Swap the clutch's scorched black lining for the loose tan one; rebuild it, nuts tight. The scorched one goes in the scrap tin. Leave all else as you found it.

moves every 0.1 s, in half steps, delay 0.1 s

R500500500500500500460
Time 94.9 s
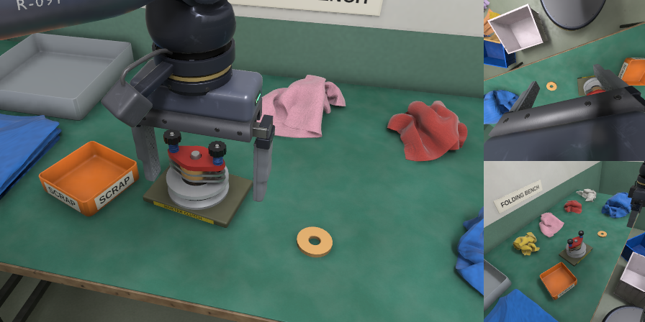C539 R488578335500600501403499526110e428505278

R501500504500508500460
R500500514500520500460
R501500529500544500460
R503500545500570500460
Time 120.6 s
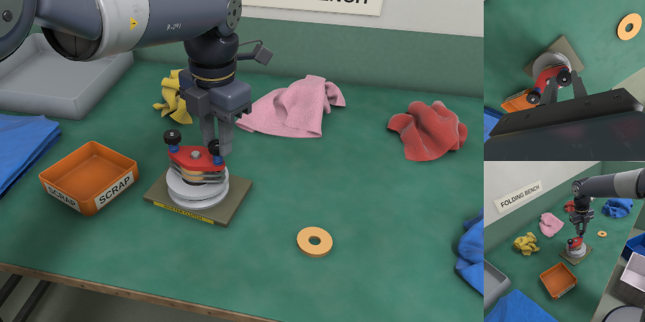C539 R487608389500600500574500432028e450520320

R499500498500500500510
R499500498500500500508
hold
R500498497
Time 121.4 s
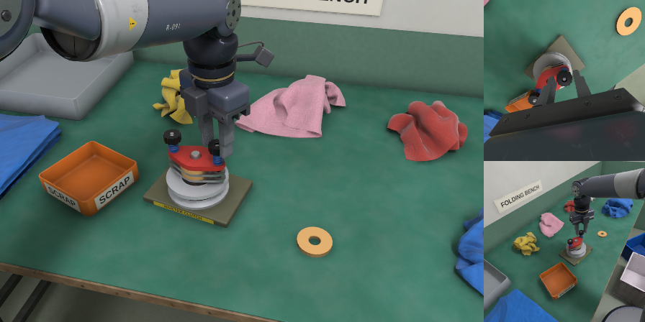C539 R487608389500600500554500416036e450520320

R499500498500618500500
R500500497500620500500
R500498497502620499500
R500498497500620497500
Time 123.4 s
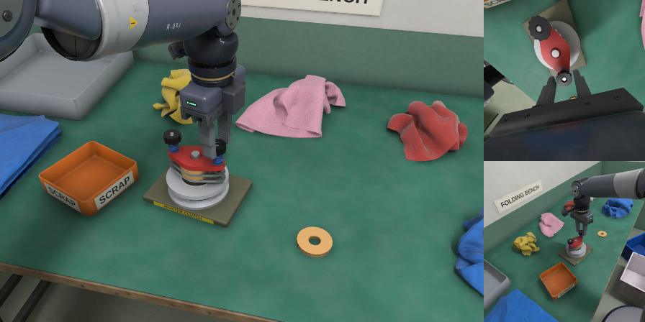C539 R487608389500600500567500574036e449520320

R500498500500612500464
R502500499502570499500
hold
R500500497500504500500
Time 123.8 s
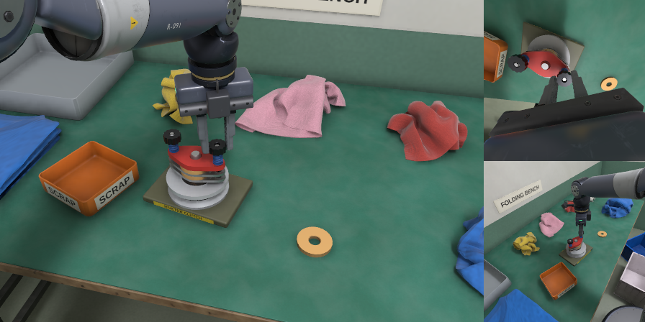C539 R487608389500600500598500519028e450520320

hold
hold
R500500497500450500500
R500498497500400500500
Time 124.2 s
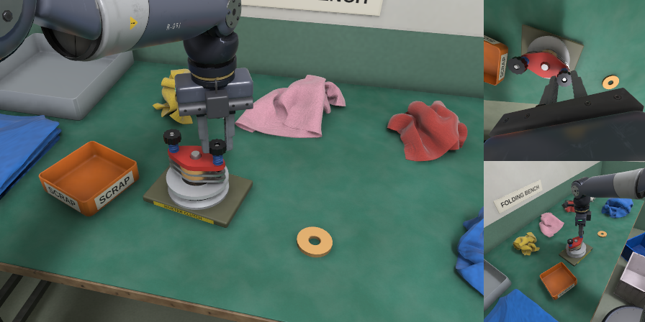C539 R487608389500600500597500523028e450520320

R500498497498382501500
R500498497498380501500
R500498497500382500500
R500498497498380501500
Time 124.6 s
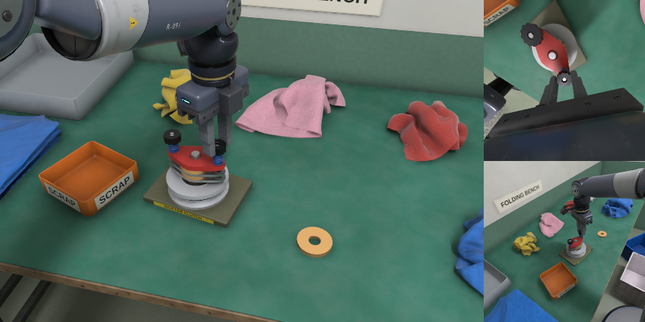C539 R487608389500600500545500590028e449520320

R500498497498382501500
R500496497498380501500
R500496497498382501500
R502496499498380501500
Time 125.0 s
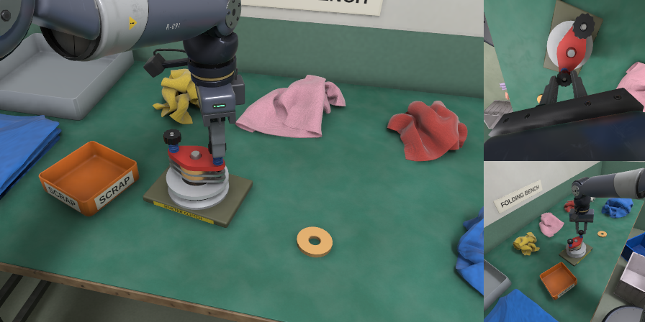C539 R487608389500600500459500591028e450520320

R500496500499380498500
R500496500499380498500
R500496500500380500500
R500496500500380500500
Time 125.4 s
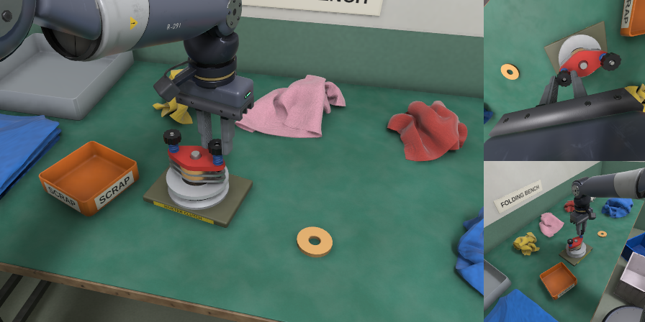C539 R487608389500600500403500525028e450520320

R500494500500382500500
R499494498500382500500
R499494498500380500500
R499494498500382500500
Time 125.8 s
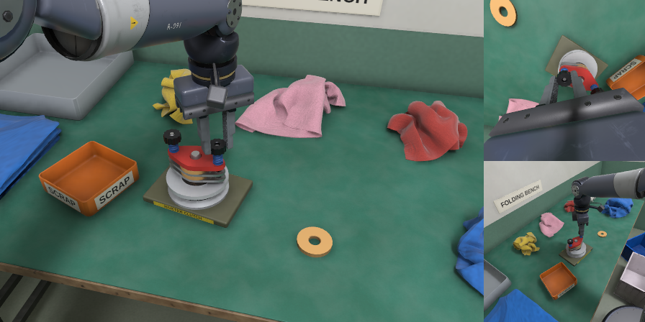C539 R487608389500600500420500440028e450520320

R499494498500382500500
R499494498498380501500
R499494498498380501500
R499492498498380501500
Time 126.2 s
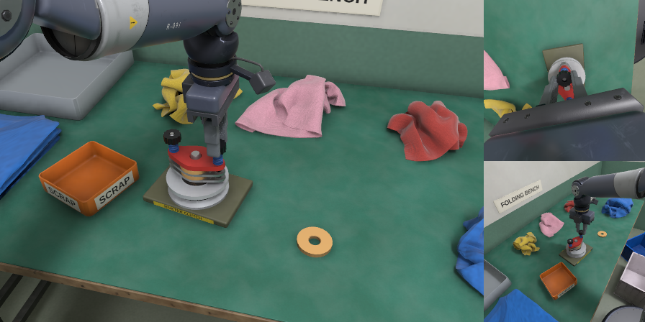C539 R487608389500600500496500400028e450520320

R499492498498382501500
R499492498498390501500
R499500498500430500500
R500500497500474500500
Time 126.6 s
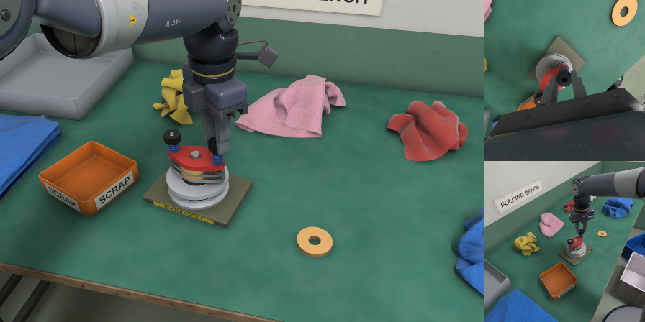C539 R487607390500600500570500429028e449520320

hold
hold
R499488498
R499476498500506500500
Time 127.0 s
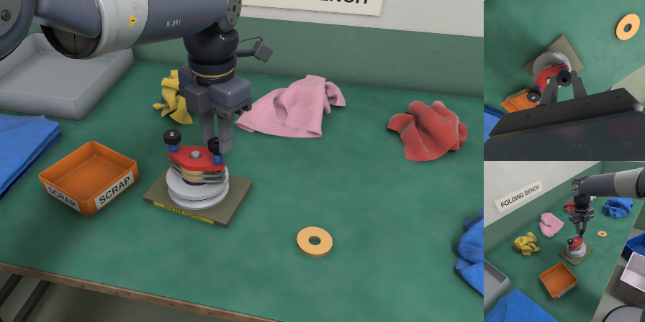C539 R487607389500600500574500432028e449520320

R495466493502528499500
R490464485502552499500
R474474470500570500500
R457488454500582500500
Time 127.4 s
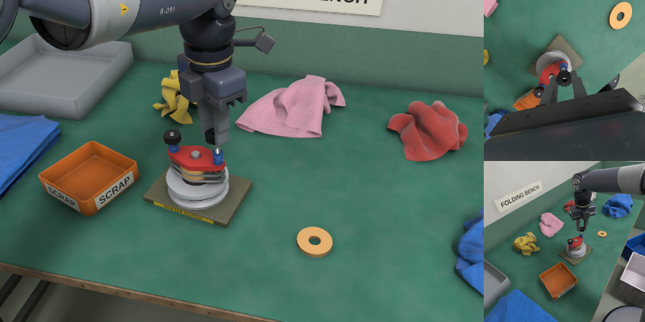C539 R486600387500600500553500415028e446516315

R447496442500592500500
R441500439500598500500
R448510444500600500500
R455522451500602500500
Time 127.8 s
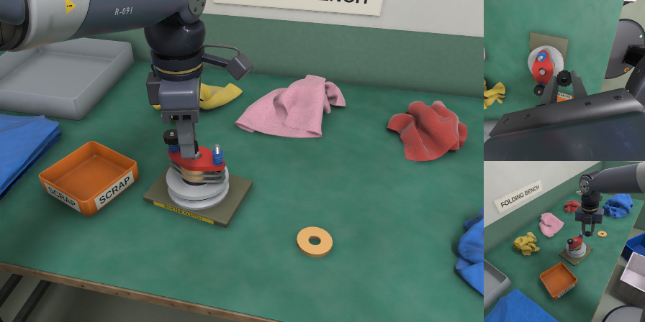C539 R474600375500600500485500401028e439510304

R465536461500600500500
R474548470500602500500
R484562482500602500500
R491574491500600500500
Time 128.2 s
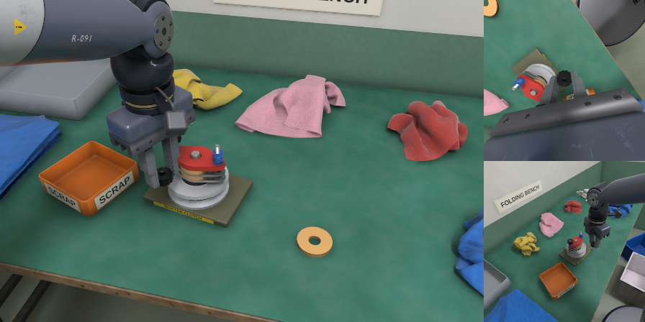C539 R467609367500600500421500439028e437509302

R497582495500600500500
R499584498502600499500
R500578500502592499500
R500566500502578499500
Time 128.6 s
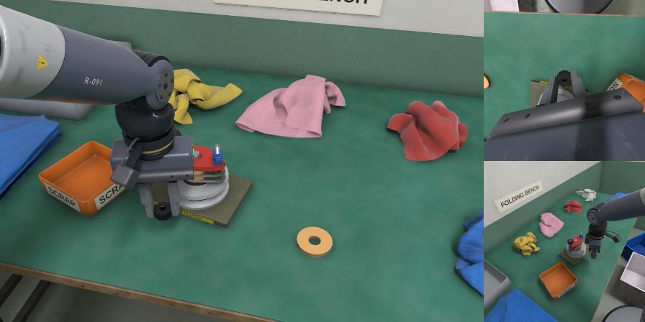C539 R467627367500600499400500508028e441513311

R500548497501552502500
R502528499501524502500
R500512500502508499500
hold
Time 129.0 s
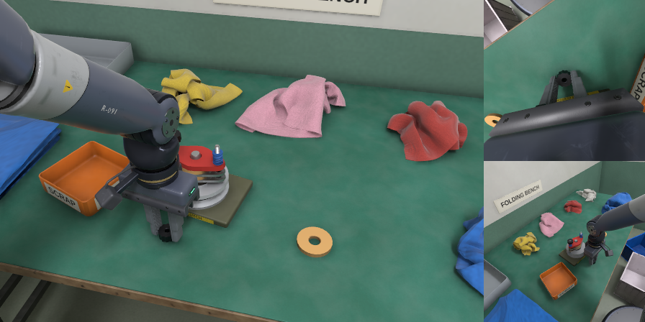C539 R467637367500600500408500540028e443516316

R499498498500500500500
hold
hold
R502500499500500500514
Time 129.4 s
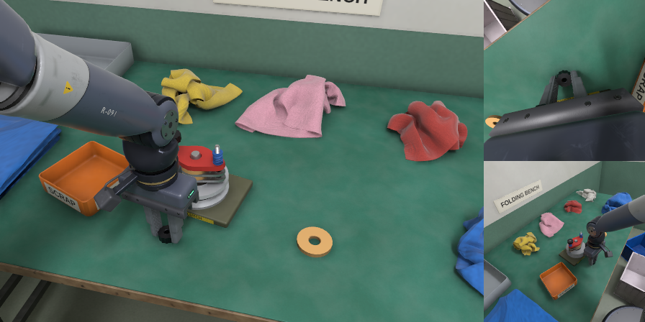C539 R466637367500600500409500540028e443516316

hold
hold
hold
R499496498
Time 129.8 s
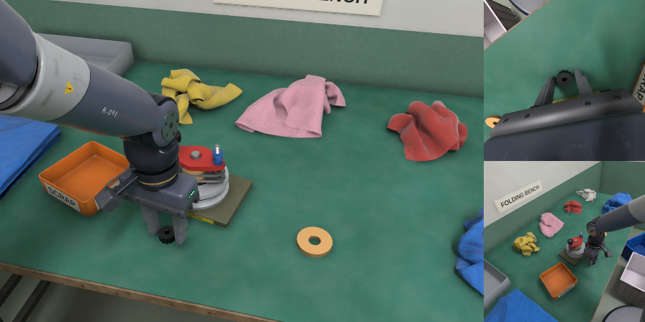C539 R467637367500600500409500540042e443516316

R499488498
R499476498500504500500
R502466499500522500500
R502454499500544500500
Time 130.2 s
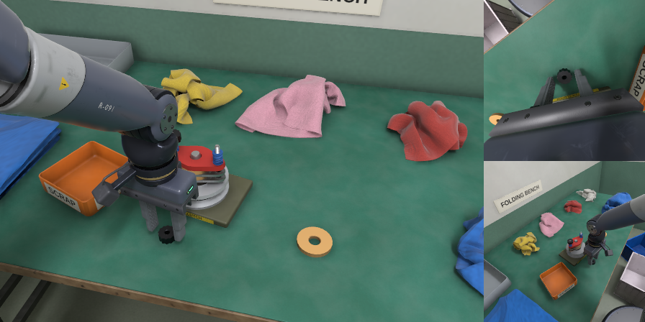C539 R467633367500600500411500547042e442514313

R500438500500570500500
R500422500502588499500
R500416500502598499500
R501418502500602500500
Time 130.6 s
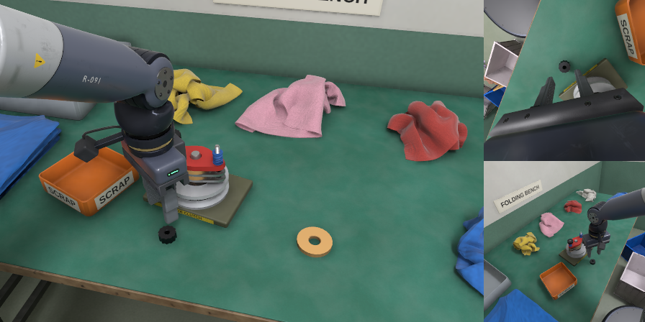C539 R467617367500600500454500589042e438510304

R501428509500600500500
R501436519500600500500
R500448532500602500500
R501460543500600500500
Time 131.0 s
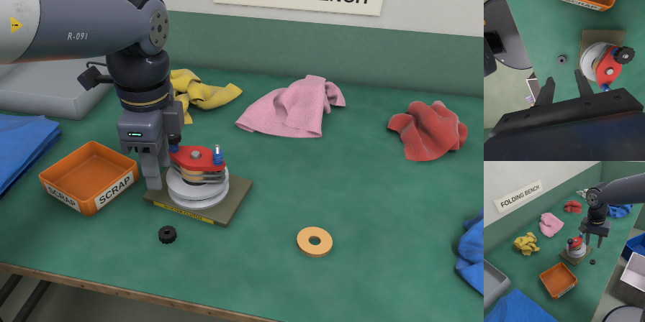C539 R467603371500600500527500596042e436509301

R503474556500602500500
R503484566502602499500
R502494575502600499500
R503500576502596499500
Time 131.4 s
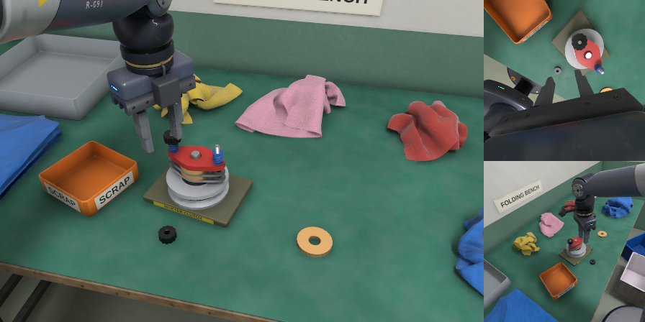C539 R467599385500600500586500551042e439513311

R503504569502586499500
R502506555502572499500
R504510529502554499500
R501516509501536502500
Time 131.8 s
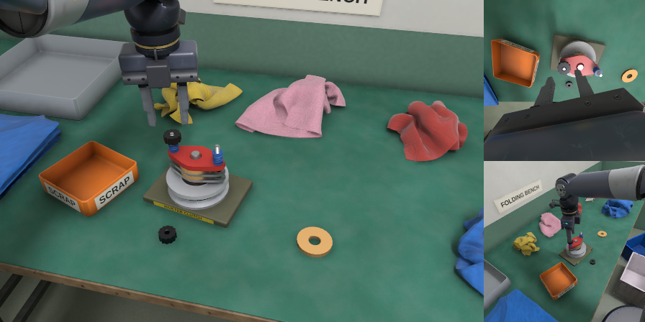C539 R468601398500600499600500499042e441518321

R500510500501518502500
hold
hold
hold
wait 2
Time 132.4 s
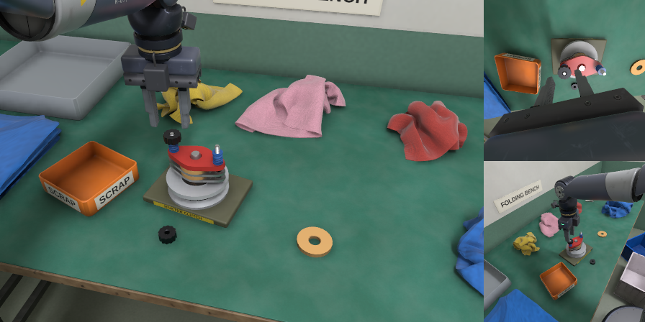C539 R468602398500600500600500491042e441519322

hold
R499514498
R499528498
R500532500
R500528500
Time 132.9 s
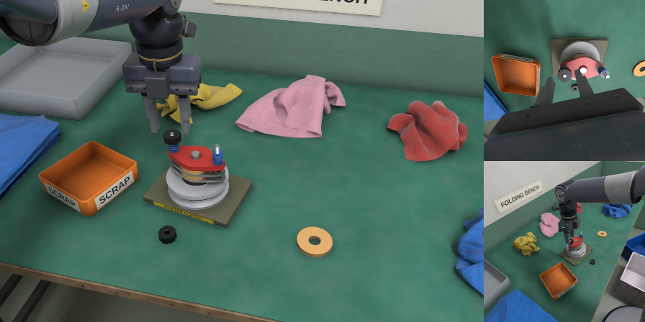C539 R467607398500600500600500491042e442520323

R499518498
hold
hold
R502498499502500499460
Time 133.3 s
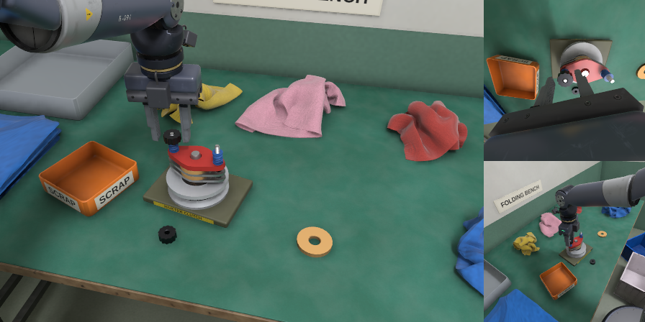C539 R467610398500600500600500491042e442520324

R502498499502500499460
R500498497500500500460
hold
hold
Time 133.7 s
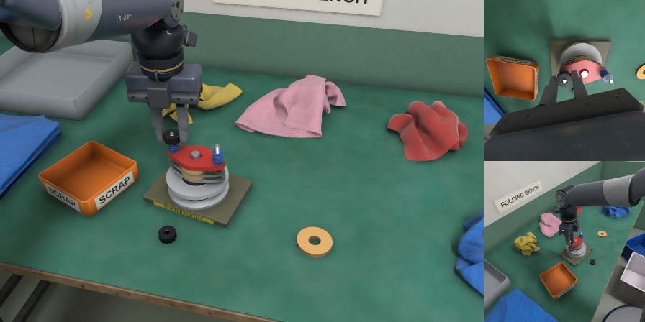C539 R468609398500600500600500491028e442520324

hold
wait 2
R499498498498450501500
R499498498498400501500
R499498498500382500500
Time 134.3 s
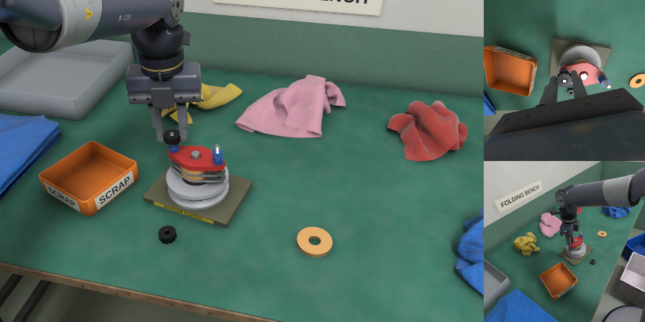C539 R468609398500600500597500526028e442520324

R499498498500380500500
R499498498498380501500
R499498498498380501500
R499498498498380501500
